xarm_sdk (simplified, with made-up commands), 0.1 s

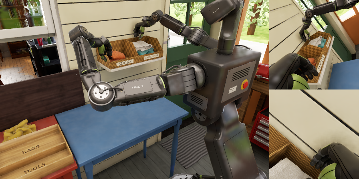R 752 -42 1251, 29 12 -95, 93 19 31, 28, tips 15 25 124, 21 68 125, 4 69 126, -12 69 122, -28 71 109. L 447 353 1248, 21 -32 -92, -49 78 -38, 28, tips 15 -25 124, 21 -68 125, 4 -69 125, -12 -69 122, -28 -71 109. Base. Camera -411 733 1536, 75 -48 -46, -54 -84 -2
right.set_servo_cartesian([752.1, -42.0, 1250.7, 161.9, -3.3, 102.4])
right.set_gripper_position(251)
right.move_thumb(15.4, 25.0, 124.3)
right.move_index(20.7, 68.2, 125.2)
right.move_middle(3.8, 68.5, 125.6)
right.move_ring(-12.0, 68.8, 121.9)
right.move_little(-27.8, 70.9, 109.1)
left.set_servo_cartesian([446.5, 352.5, 1247.8, -157.4, 0.2, -147.8])
left.set_gripper_position(251)
left.move_thumb(15.3, -25.2, 124.1)
left.move_index(20.7, -68.2, 125.4)
left.move_middle(3.9, -68.9, 125.1)
left.move_ring(-12.3, -68.8, 122.0)
left.move_little(-27.5, -71.1, 109.1)
base.move(0.0, 0.0, 0.0)

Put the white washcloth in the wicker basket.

right.set_servo_cartesian([746.3, -45.1, 1267.4, 160.0, -2.4, 102.8])
right.set_gripper_position(253)
right.move_thumb(15.1, 24.8, 124.6)
right.move_index(20.7, 68.1, 125.3)
right.move_middle(4.0, 69.1, 125.4)
right.move_ring(-12.0, 68.9, 121.8)
right.move_little(-27.8, 71.1, 109.1)
left.set_servo_cartesian([446.3, 352.3, 1247.9, -157.4, 0.2, -147.8])
left.move_thumb(15.2, -25.3, 124.1)
left.move_index(20.8, -69.0, 124.9)
left.move_middle(3.8, -69.7, 125.0)
left.move_ring(-12.3, -68.9, 122.0)
left.move_little(-27.2, -70.5, 108.7)
